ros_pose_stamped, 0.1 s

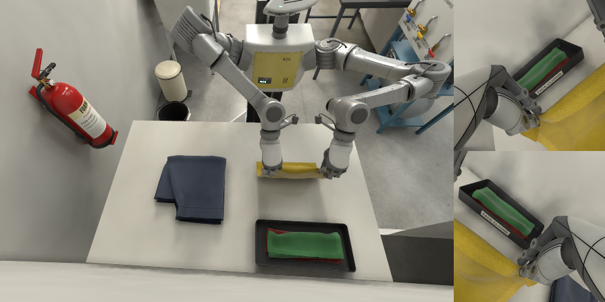R 651 -45 185, -1 0 -100, 100 8 -1, 0, tips 17 40 135, 27 54 136, 7 54 136, -11 52 131. L 652 146 186, 0 0 -100, -99 13 0, 0, tips 17 -39 135, 28 -53 135, 7 -55 136, -11 -51 132. Base. Camera 984 -165 919, -48 -6 -87, -5 100 -4
right_pose: {position: {x: 0.6505, y: -0.0446, z: 0.1850}, orientation: {x: -0.680, y: -0.734, z: 0.002, w: 0.002}}
right_gripper: {position: 0.0000}
right_thumb: {thumb_x: 0.0167, thumb_y: 0.0402, thumb_z: 0.1351}
right_index: {index_x: 0.0270, index_y: 0.0536, index_z: 0.1356}
right_middle: {middle_x: 0.0073, middle_y: 0.0538, middle_z: 0.1361}
right_ring: {ring_x: -0.0113, ring_y: 0.0517, ring_z: 0.1314}
left_pose: {position: {x: 0.6518, y: 0.1460, z: 0.1857}, orientation: {x: 0.659, y: -0.752, z: -0.001, w: 0.001}}
left_gripper: {position: 0.0000}
left_thumb: {thumb_x: 0.0165, thumb_y: -0.0388, thumb_z: 0.1351}
left_index: {index_x: 0.0276, index_y: -0.0528, index_z: 0.1353}
left_middle: {middle_x: 0.0073, middle_y: -0.0549, middle_z: 0.1363}
left_ring: {ring_x: -0.0114, ring_y: -0.0511, ring_z: 0.1316}
base: {forward: 0.0000, left: 0.0000, turn_left: 0.000}

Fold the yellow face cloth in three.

right_pose: {position: {x: 0.6744, y: -0.0457, z: 0.1669}, orientation: {x: -0.680, y: -0.733, z: -0.001, w: 0.001}}
right_thumb: {thumb_x: 0.0197, thumb_y: 0.0661, thumb_z: 0.1250}
right_index: {index_x: 0.0214, index_y: 0.0389, index_z: 0.1298}
right_middle: {middle_x: 0.0063, middle_y: 0.0452, middle_z: 0.1318}
right_ring: {ring_x: -0.0113, ring_y: 0.0519, ring_z: 0.1314}
left_pose: {position: {x: 0.6752, y: 0.1459, z: 0.1675}, orientation: {x: 0.660, y: -0.752, z: 0.001, w: 0.000}}
left_thumb: {thumb_x: 0.0195, thumb_y: -0.0659, thumb_z: 0.1242}
left_index: {index_x: 0.0215, index_y: -0.0393, index_z: 0.1298}
left_middle: {middle_x: 0.0059, middle_y: -0.0449, middle_z: 0.1312}
left_ring: {ring_x: -0.0115, ring_y: -0.0510, ring_z: 0.1316}
